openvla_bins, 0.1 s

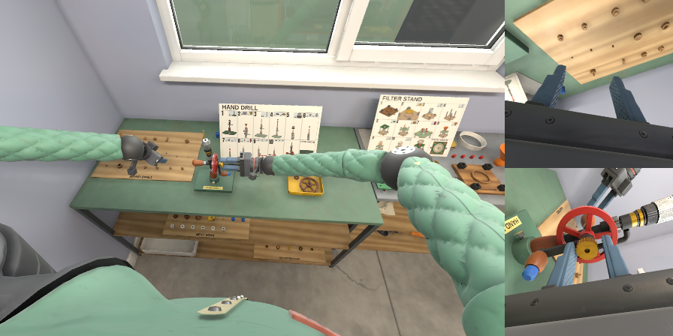R -126 -19 961, -100 -4 3, 1 -67 -74, 35. L -408 -53 958, 4 7 100, -79 -61 7, 60. Base. Camera 896, 0 -61 -79

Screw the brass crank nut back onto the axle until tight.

128 128 128 165 129 127 96 128 128 128 128 128 128 140 128 128 128
